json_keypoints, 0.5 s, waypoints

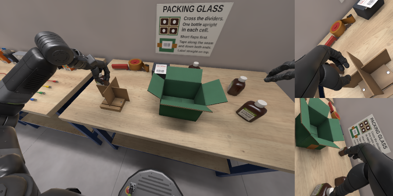R 424 -317 251, 34 -2 -94, 59 78 20, 96, tips 15 -12 123, 21 106 124, 4 106 125, -13 107 122, -28 104 102. L 484 335 145, 2 4 -100, -99 12 -1, 15, tips 15 -32 124, 24 -62 125, 6 -62 125, -10 -40 66, -22 -39 60. Base. Head 13 40. Camera 150 20 450, 64 18 -75, 23 -97 -4
{"right": {"points": [383.3, -314.8, 363.5, 389.9, -362.0, 239.0, 458.6, -271.5, 262.4], "thumb": [14.9, -12.0, 123.1], "index": [21.1, 105.7, 124.2], "middle": [4.0, 106.3, 125.3], "ring": [-12.5, 106.7, 121.6], "little": [-28.1, 104.4, 102.2]}, "left": {"points": [481.8, 330.3, 265.0, 466.3, 337.2, 144.8, 501.4, 332.9, 145.3], "thumb": [14.7, -31.8, 124.1], "index": [23.9, -62.2, 125.1], "middle": [6.2, -62.2, 125.0], "ring": [-9.7, -40.4, 65.9], "little": [-21.7, -38.9, 59.6]}, "base": [0.0, 0.0, 0.000], "head": [0.233, 0.697]}

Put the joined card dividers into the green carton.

{"right": {"points": [383.4, -315.1, 363.4, 390.1, -362.2, 238.9, 458.7, -271.7, 262.4]}, "left": {"points": [482.1, 333.4, 265.3, 464.6, 337.3, 145.3, 500.2, 337.2, 145.4], "index": [23.8, -61.5, 125.2], "middle": [6.2, -61.5, 125.0], "ring": [-9.7, -40.5, 65.5], "little": [-21.5, -38.9, 59.0]}, "head": [0.232, 0.696]}
